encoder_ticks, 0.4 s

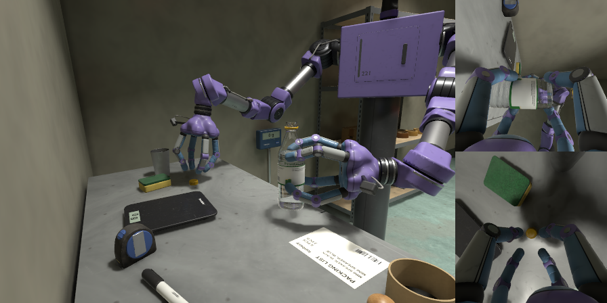R joints 39 27 68 58 -117 -118, 712 -531 921, 22 -9 -97, -81 54 -23, 52, tips 0 -36 178, 36 0 179, 0 36 179, -35 0 179. L joints 53 -13 19 111 -76 138, 781 -167 982, 25 -97 0, 68 17 71, 79, tips 0 49 177, 51 1 178, -1 -50 177, -51 -1 177. Camera 1354 6 1173, -82 -52 -24, -52 85 -5
2492,2353,2823,2712,711,705,52,0,-36,178,36,0,179,0,36,179,-35,0,179,2656,1904,2269,3315,1185,3618,79,0,49,177,51,1,178,-1,-50,177,-51,-1,177

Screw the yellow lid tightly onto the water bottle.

2592,2325,2641,2678,709,658,52,0,-36,179,36,0,179,0,35,179,-36,0,179,2651,1903,2277,3313,1185,3623,65,0,37,173,28,-9,170,9,-29,169,-29,11,170
